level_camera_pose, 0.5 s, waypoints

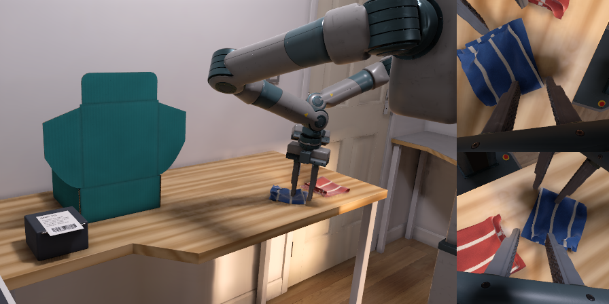R 297 479 1458, -12 88 -47, -99 -13 0, 44. L 270 513 1346, -3 100 6, 91 5 -41, 44. Base. Camera 547, 2 27 96, 100 -6 0
R574620615488588453401487500044 L568628586497600506591505459044 B500500500

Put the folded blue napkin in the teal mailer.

L567634587497600506590505457044
